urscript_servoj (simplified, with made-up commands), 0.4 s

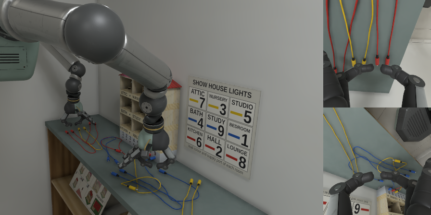R joints 70 80 -95 119 -54 -11 -16, 415 -344 131, 17 20 -97, -76 65 0, 12, tips 0 -16 129, 23 101 130, 0 14 131, -23 101 131. L joints 79 66 -123 113 -61 -31 137, 356 424 47, 3 25 -97, -100 -3 -4, 12, tips 0 16 129, 23 -103 129, 0 -14 130, -23 -103 129. Torso joints 873. Base. Camera -3 -1067 542, 50 83 -25, 86 -51 4
right: servoj([1.2149, 1.3909, -1.6585, 2.0779, -0.9491, -0.1958, -0.2748])
right: rq_move(231)
right: set_thumb([0.000, -0.016, 0.129])
right: set_index([0.023, 0.101, 0.130])
right: set_middle([0.000, 0.014, 0.131])
right: set_ring([-0.023, 0.101, 0.131])
left: servoj([1.3855, 1.1540, -2.1410, 1.9731, -1.0634, -0.5434, 2.3996])
left: rq_move(231)
left: set_thumb([0.000, 0.016, 0.129])
left: set_index([0.023, -0.103, 0.129])
left: set_middle([0.000, -0.014, 0.130])
left: set_ring([-0.023, -0.103, 0.129])
set_torso([0.873])
set_base([0.000, 0.000, 0.0000])

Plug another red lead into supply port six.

right: rq_move(230)
right: set_index([0.023, 0.102, 0.130])
right: set_ring([-0.023, 0.102, 0.130])
left: servoj([1.3866, 1.1634, -2.1449, 1.9639, -1.0566, -0.5370, 2.4040])
left: set_ring([-0.023, -0.102, 0.129])
set_base([0.000, 0.000, 0.0001])
